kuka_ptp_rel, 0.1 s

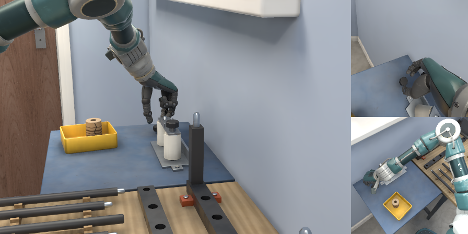R joints -57 140 44 110 67 -41 72, 572 -123 850, -1 0 -100, 99 16 -1, 38, tips 15 20 125, 23 73 126, 6 74 126, -10 40 66, -21 39 60. Torso joints 563. Base. Camera -19 -1125 1197, 52 80 -29, 84 -54 0

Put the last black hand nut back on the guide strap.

PTP_REL {A1 -1.00, A2 0.22, A3 -0.08, A4 -0.19, A5 -1.43, A6 0.27, A7 1.10}
